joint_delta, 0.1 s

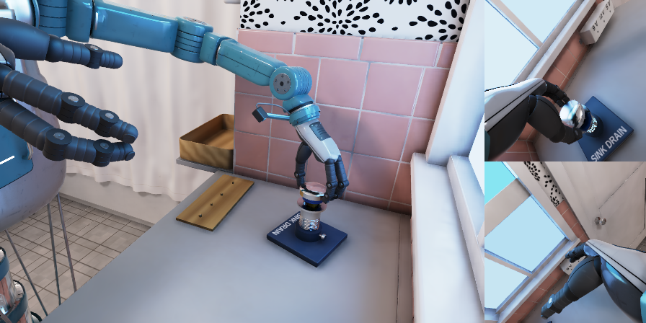R joints 40 -6 -31 134 -8 -109 112, 476 -20 396, 57 75 -33, 67 -66 -34, 96, tips 15 -12 123, 21 106 124, 4 106 125. L joints 74 56 -82 72 89 -42 -12, 586 376 130, 0 1 -100, -92 40 1, 57, tips 15 -10 124, 24 -82 125, 7 -82 125. Torso joints 372. Base. Camera 695 -228 469, -38 82 -43, 90 43 3

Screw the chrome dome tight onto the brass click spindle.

R500500499500499500500500 L515513465580282492869502t501501500i500500500m500499500 B500500500
